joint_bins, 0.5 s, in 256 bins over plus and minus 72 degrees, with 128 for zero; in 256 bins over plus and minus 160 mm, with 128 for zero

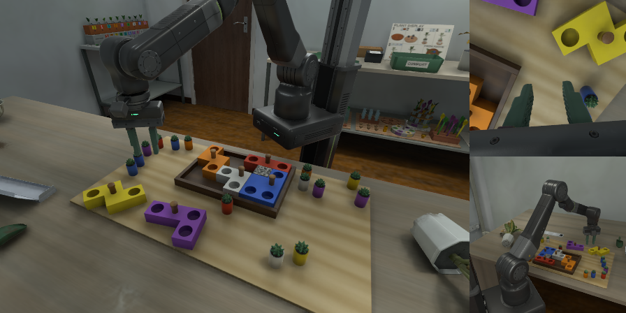R joints -19 52 62 0 66 -49, 663 140 136, -1 0 -100, 93 -38 0, 35. Torso joints 416. Base. Camera 715 707 454, -40 -74 -54, -88 48 0

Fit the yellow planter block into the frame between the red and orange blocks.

131 153 87 128 144 133 82 128 128 128 128
